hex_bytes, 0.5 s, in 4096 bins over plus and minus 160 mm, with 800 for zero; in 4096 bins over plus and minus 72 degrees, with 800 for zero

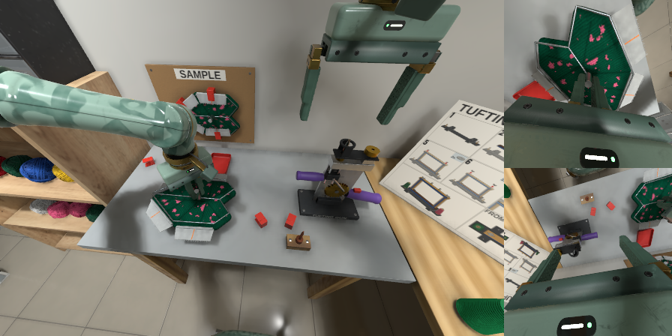R 143 132 242, 0 100 0, -100 0 10, 110. L -150 381 271, -1 100 -1, -77 -1 -63, 13. Base. Head 5 47. Camera 476, 0 73 69, 100 0 0

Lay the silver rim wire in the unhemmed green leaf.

8008008008008008000008027FC8AB800800800FED800800800800800
